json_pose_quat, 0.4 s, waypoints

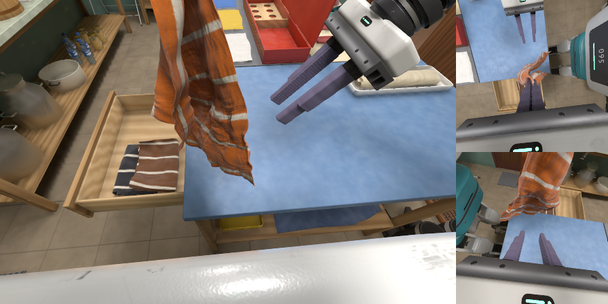R 391 -127 1012, 2 60 -80, 100 -1 2, 39. L 393 46 1222, 2 -11 -99, -100 0 -2, 2. Base. Head -5 56. Camera 141 -6 1249, 56 -5 -83, -9 -100 0
{"right": {"position": [0.391, -0.127, 1.012], "rotation": [0.216, -0.672, -0.670, -0.231], "gripper": 0.039}, "left": {"position": [0.393, 0.046, 1.222], "rotation": [0.030, 0.706, -0.706, 0.047], "gripper": 0.002}, "base": [0.000, 0.000, 0.000], "head": [-0.087, 0.977]}

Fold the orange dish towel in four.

{"right": {"position": [0.391, -0.133, 1.006], "rotation": [0.227, -0.667, -0.666, -0.245], "gripper": 0.044}, "left": {"position": [0.394, 0.044, 1.226], "rotation": [0.027, 0.706, -0.706, 0.045]}}
